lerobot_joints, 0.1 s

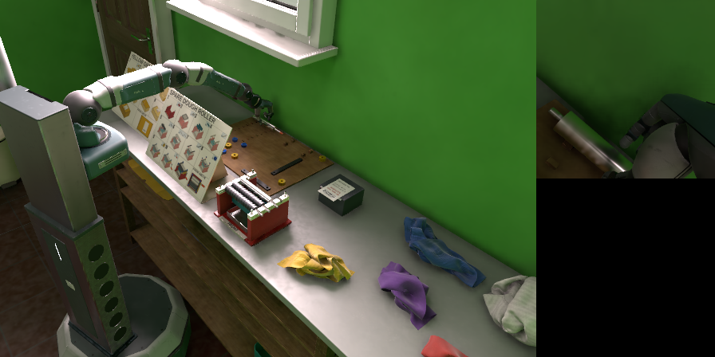R joints 13 80 44 12 3, 840 -166 899, 14 0 -99, 96 -26 13, 20, tips 15 22 124, 15 71 125, 6 43 74. Torso joints 747. Base. Camera -643 -1180 1890, 67 45 -59, 57 -82 2
{"j1.pos": 13.2, "j2.pos": 79.6, "j3.pos": 44.0, "j4.pos": 11.8, "j5.pos": 2.5, "grip.pos": 21, "thumb_x.pos": 15.0, "thumb_y.pos": 22.4, "thumb_z.pos": 123.9, "index_x.pos": 15.0, "index_y.pos": 71.3, "index_z.pos": 125.3, "middle_x.pos": 6.2, "middle_y.pos": 43.0, "middle_z.pos": 73.6, "t1.pos": 747.3, "forward.pos": 0.0, "left.pos": 0.0, "turn_left.pos": 0.0}

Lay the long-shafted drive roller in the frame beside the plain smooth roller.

{"j1.pos": 13.2, "j2.pos": 81.4, "j3.pos": 42.4, "j4.pos": 11.4, "j5.pos": 2.5, "grip.pos": 21, "thumb_x.pos": 15.1, "thumb_y.pos": 22.1, "thumb_z.pos": 123.9, "index_x.pos": 15.5, "index_y.pos": 71.0, "index_z.pos": 125.3, "middle_x.pos": 6.1, "middle_y.pos": 43.1, "middle_z.pos": 73.8, "t1.pos": 747.4, "forward.pos": 0.0, "left.pos": 0.0, "turn_left.pos": 0.0}
